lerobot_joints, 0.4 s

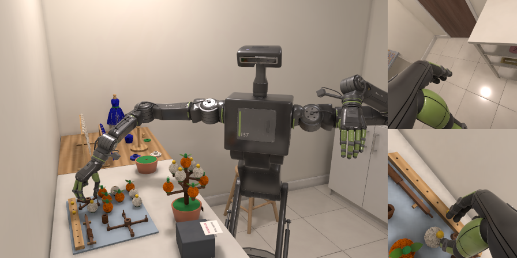R joints 64 85 -76 83 66 -44 41, 476 -601 84, 5 1 -100, 87 -50 4, 36, tips 15 21 125, 23 71 126, 6 73 125, -10 42 60, -22 40 54. L joints 37 96 5 135 98 -89 45, 316 324 330, 0 0 -100, -100 0 0, 96, tips 15 12 123, 21 -106 124, 4 -106 125, -13 -107 122, -28 -104 102. Torso joints 397. Base. Camera 1459 177 721, -91 -31 -29, -32 95 -1
{"right_j1.pos": 63.5, "right_j2.pos": 85.1, "right_j3.pos": -75.9, "right_j4.pos": 83.4, "right_j5.pos": 65.6, "right_j6.pos": -43.7, "right_j7.pos": 40.9, "right_grip.pos": 37, "right_thumb_x.pos": 14.6, "right_thumb_y.pos": 20.9, "right_thumb_z.pos": 124.5, "right_index_x.pos": 23.3, "right_index_y.pos": 70.9, "right_index_z.pos": 126.0, "right_middle_x.pos": 6.0, "right_middle_y.pos": 72.8, "right_middle_z.pos": 125.0, "right_ring_x.pos": -10.2, "right_ring_y.pos": 42.5, "right_ring_z.pos": 59.8, "right_little_x.pos": -21.7, "right_little_y.pos": 40.3, "right_little_z.pos": 54.4, "left_j1.pos": 36.6, "left_j2.pos": 95.9, "left_j3.pos": 5.1, "left_j4.pos": 135.2, "left_j5.pos": 97.5, "left_j6.pos": -89.1, "left_j7.pos": 45.5, "left_grip.pos": 100, "left_thumb_x.pos": 15.0, "left_thumb_y.pos": 12.0, "left_thumb_z.pos": 123.1, "left_index_x.pos": 21.1, "left_index_y.pos": -105.6, "left_index_z.pos": 124.2, "left_middle_x.pos": 4.0, "left_middle_y.pos": -106.2, "left_middle_z.pos": 125.3, "left_ring_x.pos": -12.6, "left_ring_y.pos": -106.9, "left_ring_z.pos": 121.5, "left_little_x.pos": -28.2, "left_little_y.pos": -104.4, "left_little_z.pos": 102.2, "t1.pos": 396.6, "forward.pos": 0.0, "left.pos": 0.0, "turn_left.pos": 0.0}

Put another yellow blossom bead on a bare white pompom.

{"right_j1.pos": 69.4, "right_j2.pos": 76.4, "right_j3.pos": -79.1, "right_j4.pos": 70.5, "right_j5.pos": 60.2, "right_j6.pos": -49.1, "right_j7.pos": 48.9, "right_grip.pos": 39, "right_thumb_x.pos": 14.9, "right_thumb_y.pos": 20.9, "right_thumb_z.pos": 124.4, "right_index_x.pos": 24.1, "right_index_y.pos": 72.4, "right_index_z.pos": 125.6, "right_middle_x.pos": 6.0, "right_middle_y.pos": 73.0, "right_middle_z.pos": 124.9, "right_ring_x.pos": -10.2, "right_ring_y.pos": 39.4, "right_ring_z.pos": 64.2, "right_little_x.pos": -21.0, "right_little_y.pos": 39.9, "right_little_z.pos": 58.5, "left_j1.pos": 37.2, "left_j2.pos": 95.4, "left_j3.pos": 4.7, "left_j4.pos": 135.3, "left_j5.pos": 97.3, "left_j6.pos": -89.6, "left_j7.pos": 45.5, "left_grip.pos": 100, "left_thumb_x.pos": 15.0, "left_thumb_y.pos": 12.0, "left_thumb_z.pos": 123.1, "left_index_x.pos": 21.1, "left_index_y.pos": -105.6, "left_index_z.pos": 124.2, "left_middle_x.pos": 4.0, "left_middle_y.pos": -106.2, "left_middle_z.pos": 125.3, "left_ring_x.pos": -12.6, "left_ring_y.pos": -106.9, "left_ring_z.pos": 121.5, "left_little_x.pos": -28.2, "left_little_y.pos": -104.4, "left_little_z.pos": 102.2, "t1.pos": 397.2, "forward.pos": 0.0, "left.pos": 0.0, "turn_left.pos": 0.0}
